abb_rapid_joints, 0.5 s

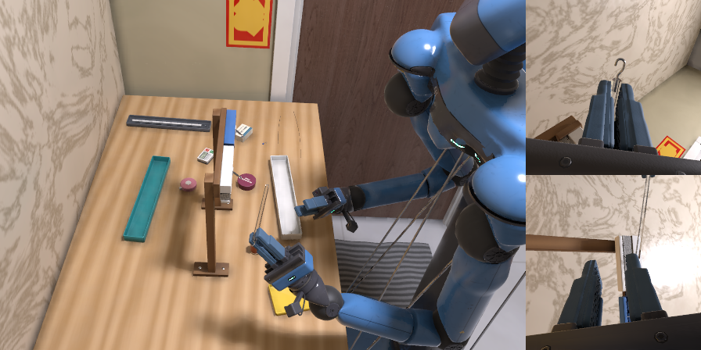R joints -1 -46 126 140 -44 -70, 328 -112 176, 79 46 41, -53 17 83, 26. L joints -8 -12 127 144 -23 115, 487 107 345, 66 -32 68, -73 -4 68, 8. Torso joints 591. Camera 603 723 1138, -13 -70 -70, -99 14 5
T_ROB_R: MoveAbsJ [-0.7,-46.0,126.2,140.1,-44.4,-70.3], vmax, fine, tool0;
T_ROB_R: g_MoveTo 25.9;
T_ROB_L: MoveAbsJ [-7.8,-12.2,127.4,144.0,-23.2,115.4], vmax, fine, tool0;
T_ROB_L: g_MoveTo 7.8;
Set_torso [590.8];

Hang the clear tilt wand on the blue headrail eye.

T_ROB_R: MoveAbsJ [0.1,-49.0,126.5,139.1,-44.6,-71.5], vmax, fine, tool0;
T_ROB_L: MoveAbsJ [-7.9,-12.3,127.5,144.1,-23.2,115.4], vmax, fine, tool0;
T_ROB_L: g_MoveTo 5.0;
